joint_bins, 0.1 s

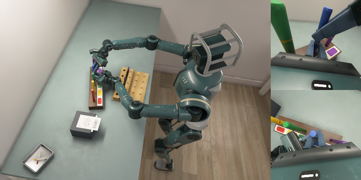R joints 92 7 -87 37 -79 60 -22, 710 -29 119, 38 42 -82, 75 -66 0, 15. L joints 83 12 -104 68 4 -34 -84, 713 -30 74, 89 -35 -29, -36 -93 0, 14. Torso joints 439. Base. Camera 295 893 1219, 7 -60 -80, -97 -21 7

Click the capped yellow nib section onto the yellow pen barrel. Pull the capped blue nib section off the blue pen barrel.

129 127 129 125 129 130 127 0 128 128 128 127 128 128 128 0 128 128 128 128
